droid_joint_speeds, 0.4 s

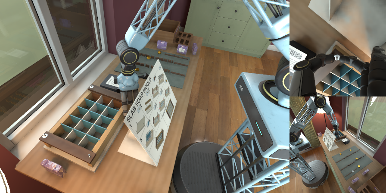R joints 30 46 29 111 -39 32 -86, 673 -78 96, 1 1 -100, -37 93 0, 12, tips 0 -21 158, 30 110 169, 0 15 160, -30 101 174. Torso joints 604. Base. Camera 549 500 726, 4 -70 -72, -99 -12 6

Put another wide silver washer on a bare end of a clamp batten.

[0.00, 0.00, 0.00, 0.00, 0.00, 0.00, 0.00, 0.91, 0.000, -0.010, 0.003, 0.000, -0.002, 0.003, 0.000, 0.014, 0.006, 0.000, 0.000, 0.000, 0.000, 0.000, 0.000, 0.000]
